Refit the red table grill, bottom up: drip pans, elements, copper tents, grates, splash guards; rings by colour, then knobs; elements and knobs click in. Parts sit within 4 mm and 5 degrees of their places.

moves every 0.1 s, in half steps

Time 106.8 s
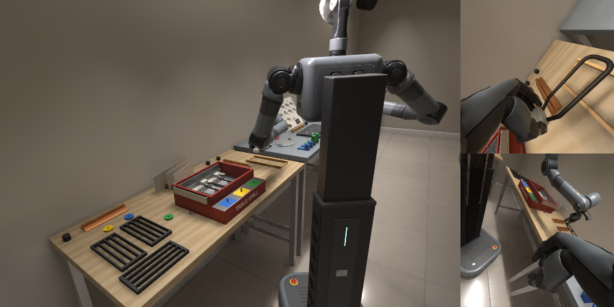C519 R669622610500600500400500492025t517526624i525568624m506568624r487541567e720565532 L536630633482596477579500438032t515478623i526429625m506429624r487458556e533587546

L436462435499510502500e439496427
L429472427497512500500e441490416
L426482422498516499500e440482403
L424488421500518500500e440472396
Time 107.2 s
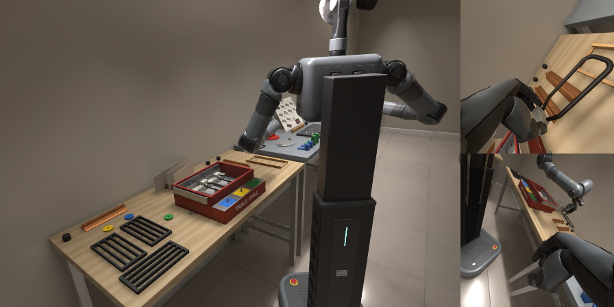C519 R669622610500600500400500491025t517526624i525568624m506568624r487541567e720565532 L520624617480596479572500430032t515478623i526429625m506429624r487458556e520585528

L423490420500520500500e442460390
L423490420500522500500t511446470r500499500e446448388
L423492420500526500500e450434386
L423492420500528500500e458420386
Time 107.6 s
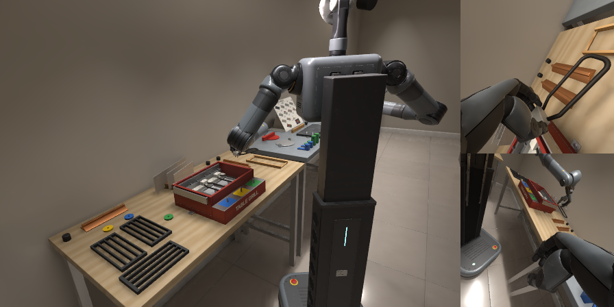C519 R669622610500600500400500491025t517526624i525568624m506568624r487541567e720565532 L504623600477596483558499419032t517479623i526429625m506430624r486457556e508574504

L424490418499530502500
L425490419499532502500
L425490419500536500500
L425490419500538500500
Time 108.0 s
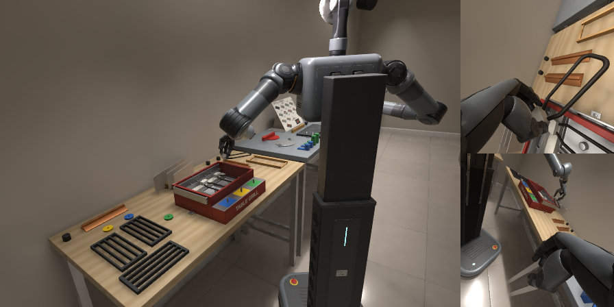C519 R669622609500600500400500492025t517526624i525568624m506568624r487541567e720565532 L487620583473596489536499407032t518479623i526429625m506430624r486457556e503553481

L430492423500538500500
L434494428498538499500e501402451
L441494436498534499500e527452453
L447494443498530499500e555506453
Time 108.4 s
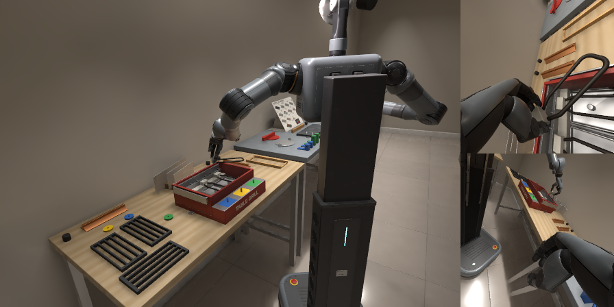C519 R669622609500600500400500492025t517526624i525568624m506568624r487541567e720565532 L475619570472596495512498401032t518479623i526429625m506430624r486457556e505534469

L452494447498530499500e560532463
L455494447498532499500e548524473
L455496447498534499500e529514484
L452496444498538499500e512504494
